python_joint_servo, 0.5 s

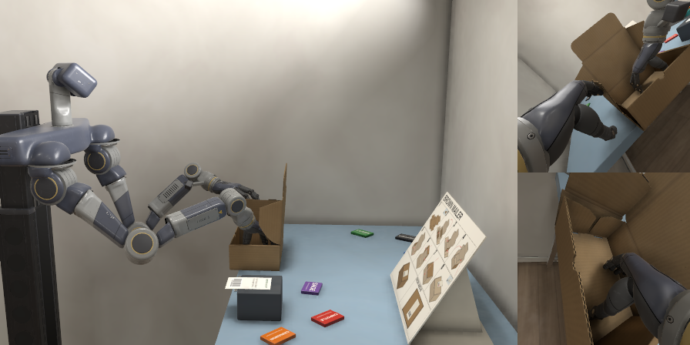R joints 2 57 -36 56 43 -69 -20, 636 14 865, 2 1 -100, 66 75 2, 94, tips 15 -8 124, 20 98 125, 3 104 124, -13 99 121, -28 100 105. L joints -5 27 27 105 35 -78 -40, 569 201 961, 48 -22 -85, -77 36 -53, 79, tips 16 -11 125, 20 -101 123, 4 -110 120, -12 -115 117, -28 -111 97. Torso joints 530. Base. Camera 728 -1708 1486, -5 98 -20, 100 5 -1
right.servo_j([0.027, 1.000, -0.630, 0.973, 0.753, -1.204, -0.358])
right.gripper.move(0.094)
right.move_thumb(0.015, -0.008, 0.124)
right.move_index(0.020, 0.098, 0.125)
right.move_middle(0.003, 0.104, 0.124)
right.move_ring(-0.013, 0.099, 0.121)
right.move_little(-0.028, 0.100, 0.105)
left.servo_j([-0.089, 0.469, 0.468, 1.835, 0.616, -1.365, -0.705])
left.gripper.move(0.079)
left.move_thumb(0.016, -0.011, 0.125)
left.move_index(0.020, -0.101, 0.123)
left.move_middle(0.004, -0.110, 0.120)
left.move_ring(-0.012, -0.115, 0.117)
left.move_little(-0.028, -0.111, 0.097)
torso.move(0.530)
base.move(0.000, 0.000, 0.000)

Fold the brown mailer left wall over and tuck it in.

right.servo_j([0.026, 0.972, -0.636, 0.945, 0.756, -1.182, -0.382])
right.gripper.move(0.079)
right.move_thumb(0.016, -0.002, 0.125)
right.move_index(0.021, 0.097, 0.126)
right.move_middle(0.004, 0.101, 0.126)
right.move_ring(-0.012, 0.100, 0.121)
left.servo_j([-0.027, 0.636, 0.403, 1.590, 0.722, -1.525, -0.877])
left.gripper.move(0.096)
left.move_thumb(0.015, 0.012, 0.123)
left.move_index(0.021, -0.107, 0.123)
left.move_middle(0.004, -0.105, 0.125)
left.move_ring(-0.012, -0.107, 0.121)
left.move_little(-0.028, -0.104, 0.102)
torso.move(0.529)
